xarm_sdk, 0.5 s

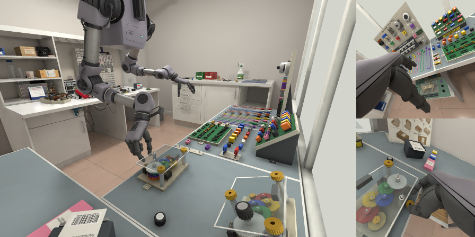R 251 -360 57, 27 -2 -96, -29 -96 -6, 16, tips 15 25 124, 22 69 126, 5 44 74, -11 40 66, -27 38 59. L 290 320 189, 24 0 -97, -97 0 -24, 96, tips 15 12 123, 26 -105 124, 5 -106 125, -16 -106 122, -40 -102 103. Base. Camera 503 -867 391, -22 92 -31, 97 22 -1
right.set_servo_cartesian([251.3, -359.9, 57.2, -176.4, -15.4, -17.7])
right.set_gripper_position(146)
right.move_thumb(15.3, 24.7, 123.9)
right.move_index(22.4, 68.5, 125.8)
right.move_middle(5.0, 43.8, 74.3)
right.move_ring(-11.3, 40.4, 65.9)
right.move_little(-27.0, 37.5, 59.3)
left.set_servo_cartesian([289.5, 319.9, 189.4, -166.1, 0.1, -90.2])
left.set_gripper_position(850)
left.move_thumb(15.0, 12.0, 123.1)
left.move_index(25.9, -105.4, 124.4)
left.move_middle(5.0, -106.2, 125.3)
left.move_ring(-16.1, -106.3, 121.7)
left.move_little(-39.7, -102.0, 103.2)
base.move(0.0, 0.0, 0.0)

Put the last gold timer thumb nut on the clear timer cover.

right.set_servo_cartesian([249.2, -361.1, 18.7, -176.3, -15.8, -17.8])
right.set_gripper_position(147)
right.move_thumb(15.3, 24.5, 123.9)
right.move_index(22.6, 68.5, 125.1)
right.move_middle(5.0, 43.8, 74.2)
right.move_ring(-11.3, 40.4, 66.2)
right.move_little(-27.0, 37.5, 59.4)
base.move(0.1, 0.0, 0.0)
